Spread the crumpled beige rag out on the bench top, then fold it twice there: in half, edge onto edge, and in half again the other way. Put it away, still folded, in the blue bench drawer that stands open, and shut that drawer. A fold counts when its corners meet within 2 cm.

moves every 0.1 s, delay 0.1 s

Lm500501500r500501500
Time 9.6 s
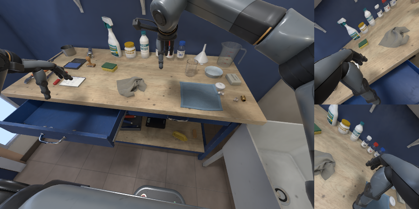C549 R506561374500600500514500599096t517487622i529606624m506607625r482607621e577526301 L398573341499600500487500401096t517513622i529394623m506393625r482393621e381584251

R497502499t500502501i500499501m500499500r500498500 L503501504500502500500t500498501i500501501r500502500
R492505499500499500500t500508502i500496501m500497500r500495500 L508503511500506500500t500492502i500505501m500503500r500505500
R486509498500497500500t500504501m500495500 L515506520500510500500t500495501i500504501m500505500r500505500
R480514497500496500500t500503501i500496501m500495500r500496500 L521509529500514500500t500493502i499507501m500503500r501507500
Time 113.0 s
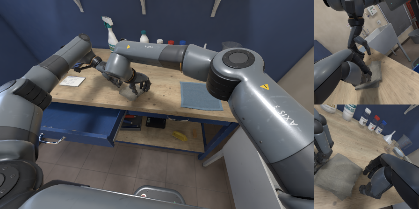C549 R476601367496600503561500579029t517524623i526570625m506570624r485570621e540535305 L443602378534594489411535529000t516458624i524448625m506449625r487449621e405557307

Lt501499499i500501499
hold
Lt501497499i500503499m500501499
R499500499t500497500i500503500m500502500r500502500
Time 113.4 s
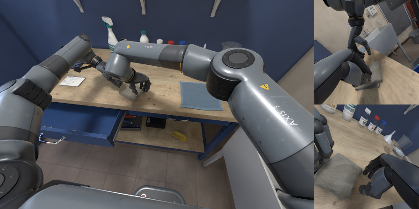C549 R476601367496600503561500579029t517524623i526570625m506570624r485570621e540535305 L443602378533594489411535529000t516458623i524448625m506449625r487449621e405557308

R493501498503500498500t500495500i500505500m500505500r500504500 L503502498499500498500
R486503498507500495500t500497500i500502500m500502500r500502500 L507505496499500496500
R481507497509500493500t500493500i501506500m500506500r499506500 L508509495498500494500
R479510497510500492500t500493500i501506500m500506500r499507500 L508512495498500493500i500502499
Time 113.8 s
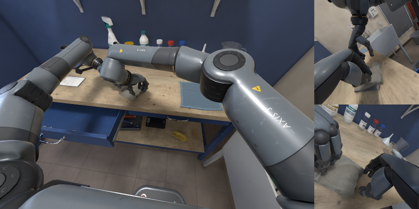C549 R472602367501600510561492579036t517521623i526573625m506574624r485573621e535535304 L445603377537592488412539528000t516458623i524448625m506449624r487449621e405558307

R485512498508500494500 L507512497498500494500
R492512499505500497500e485512496 L504511498499500496500
R498508500r500501500 L502507499499500498500
R500503499501500500500
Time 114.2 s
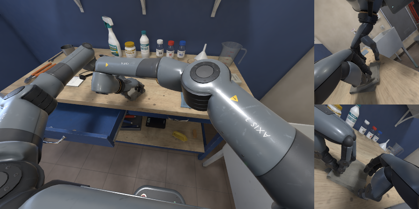C549 R467607366508598519560480578049t517514623i526579625m506579625r484580621e525539301 L448608376544589486416546527000t516458623i524448625m506449624r487449621e407562307

L501500500
hold
R500499500
hold
L500499500
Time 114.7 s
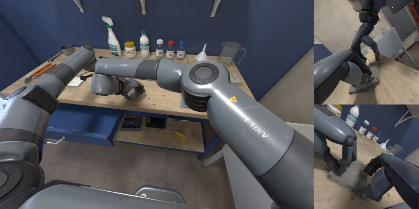C549 R467607366508598520560479577049t517514623i526579625m506580625r484580621e525540301 L448608376544588486416547527000t516458623i524448625m506449624r487449621e407562308

L500499499
hold
hold
hold
R501501500 L501501500
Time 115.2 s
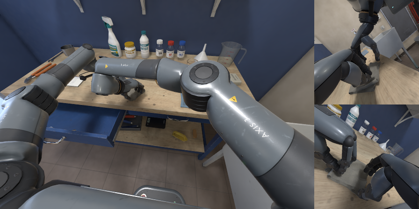C549 R467607366508598520560479577049t517514623i526579625m506580625r484580621e525540301 L448608376544588486416547527000t516458623i524448625m506449624r487449621e407562307

R501503501 L501503500
R501505501 L501505500
R500506500 L500506500t500498499i500502500
R500505500 L500505500
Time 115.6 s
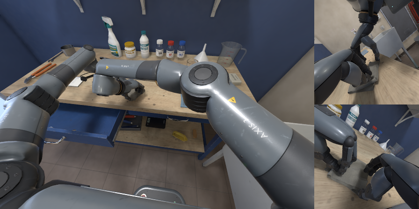C549 R467608366508598520560479577049t517514623i526579625m506580625r484580621e525540301 L448610376544588486416547527000t516458623i524448625m506449624r487449621e407563308

R500503500 L500504500t501494498i499507498m500503499r500504500
R501503500 L501503500t502488496i499510497m500504499
R500503499 L501502500i499510496m500504498
R500503499 L501503500t502488496
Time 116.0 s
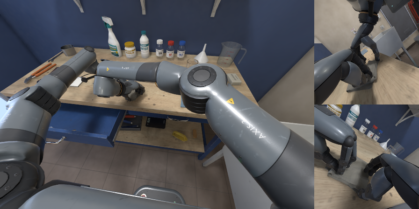C549 R467610367508598520560479577049t517514623i526579625m506580625r484580621e525541301 L448611376544588486416547527000t516457623i524449625m506449625r487452621e408563308

R500503500
Rt500499501 Lt503488496i499510496
hold
Rt500498501
R500503500500500499500
hold
